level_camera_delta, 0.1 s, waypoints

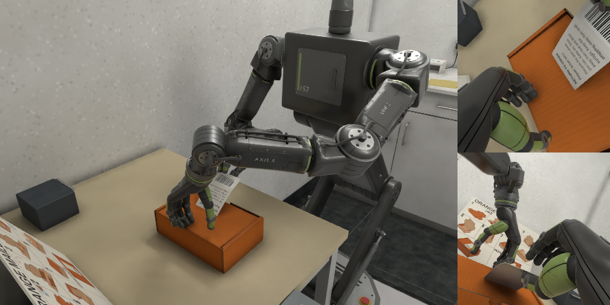R -13 461 813, -54 50 -67, -40 -86 -32, 18, tips 15 29 124, 21 62 125, 4 62 125, -12 61 122, -27 64 109. L -78 510 668, 18 97 -15, 76 -24 -61, 53, tips 15 -13 124, 20 -81 125, 4 -81 125, -13 -81 121, -28 -83 109. Base. Camera 1402, -1 44 90, 100 2 0

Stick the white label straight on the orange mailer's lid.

R500500500500500500498t500498500i500496500m500495500r500495500l500494500 L502505496499499498499t500500500i499501500m499500500r500500500l500501500 B500500500
